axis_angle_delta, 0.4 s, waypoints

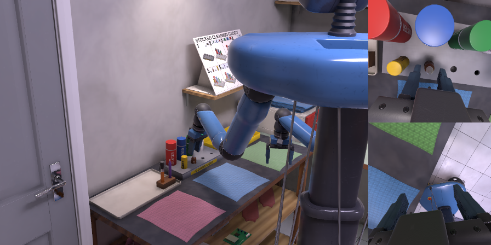R 527 69 92, 0 0 -100, 0 -100 0, 94. L 571 472 105, 15 19 -97, 79 -61 0, 36. Base. Camera -1204 334 938, 93 10 -36, 11 -99 0

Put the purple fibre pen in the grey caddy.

right position: 0.0 0.0 0.0
left position: -5.2 1.6 3.1; rotation: 0.78 -0.58 0.25 5.9; gripper: 3.3
base: 0.0 0.0 0.0
